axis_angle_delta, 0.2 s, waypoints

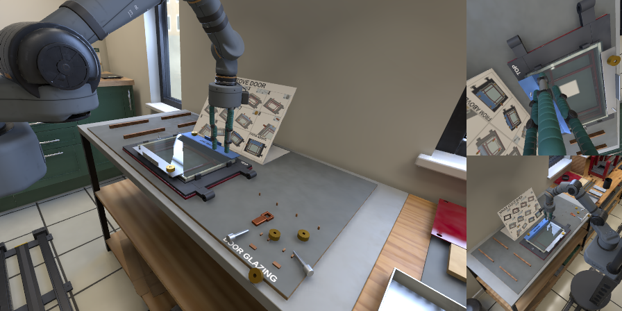R 614 -29 90, 1 0 -100, -95 -31 -1, 37. Base. Camera 123 -526 385, 67 61 -43, 69 -72 7

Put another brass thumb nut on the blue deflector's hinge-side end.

position: -2.6 -10.2 0.0; rotation: -0.02 0.03 1.00 9.4
base: 0.0 -0.1 0.0
